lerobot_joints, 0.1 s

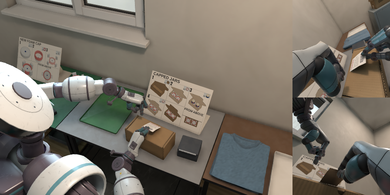R joints 27 20 -58 96 -95 -62 117, 655 35 163, 96 9 -25, 26 -16 95, 0, tips 21 51 152, 25 66 154, 9 56 78. L joints 64 50 -65 97 83 -35 -22, 724 136 186, 16 -23 -96, -56 78 -28, 0, tips 30 -54 100, 26 -60 154, 8 -54 93. Torso joints 542. Base. Camera -129 -640 1376, 56 48 -68, 63 -77 -2
{"right_j1.pos": 26.7, "right_j2.pos": 19.5, "right_j3.pos": -57.8, "right_j4.pos": 95.8, "right_j5.pos": -95.0, "right_j6.pos": -61.6, "right_j7.pos": 117.4, "right_grip.pos": 0, "right_thumb_x.pos": 21.4, "right_thumb_y.pos": 50.6, "right_thumb_z.pos": 152.5, "right_index_x.pos": 24.9, "right_index_y.pos": 66.3, "right_index_z.pos": 154.5, "right_middle_x.pos": 8.6, "right_middle_y.pos": 55.9, "right_middle_z.pos": 78.2, "left_j1.pos": 64.0, "left_j2.pos": 50.4, "left_j3.pos": -65.1, "left_j4.pos": 97.1, "left_j5.pos": 83.2, "left_j6.pos": -35.3, "left_j7.pos": -21.8, "left_grip.pos": 0, "left_thumb_x.pos": 30.1, "left_thumb_y.pos": -54.4, "left_thumb_z.pos": 99.8, "left_index_x.pos": 25.7, "left_index_y.pos": -60.1, "left_index_z.pos": 153.8, "left_middle_x.pos": 8.3, "left_middle_y.pos": -54.3, "left_middle_z.pos": 93.2, "t1.pos": 542.0, "forward.pos": 0.0, "left.pos": 0.0, "turn_left.pos": 0.0}

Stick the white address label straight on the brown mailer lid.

{"right_j1.pos": 25.9, "right_j2.pos": 19.4, "right_j3.pos": -57.3, "right_j4.pos": 96.4, "right_j5.pos": -92.8, "right_j6.pos": -60.5, "right_j7.pos": 115.7, "right_grip.pos": 0, "right_thumb_x.pos": 22.8, "right_thumb_y.pos": 57.7, "right_thumb_z.pos": 150.0, "right_index_x.pos": 26.0, "right_index_y.pos": 58.2, "right_index_z.pos": 151.5, "right_middle_x.pos": 8.6, "right_middle_y.pos": 55.9, "right_middle_z.pos": 78.1, "left_j1.pos": 64.0, "left_j2.pos": 50.4, "left_j3.pos": -65.1, "left_j4.pos": 97.1, "left_j5.pos": 83.2, "left_j6.pos": -35.3, "left_j7.pos": -21.7, "left_grip.pos": 0, "left_thumb_x.pos": 30.1, "left_thumb_y.pos": -54.6, "left_thumb_z.pos": 99.4, "left_index_x.pos": 25.8, "left_index_y.pos": -58.9, "left_index_z.pos": 153.5, "left_middle_x.pos": 8.3, "left_middle_y.pos": -54.1, "left_middle_z.pos": 93.7, "t1.pos": 542.0, "forward.pos": 0.1, "left.pos": 0.2, "turn_left.pos": 0.0}
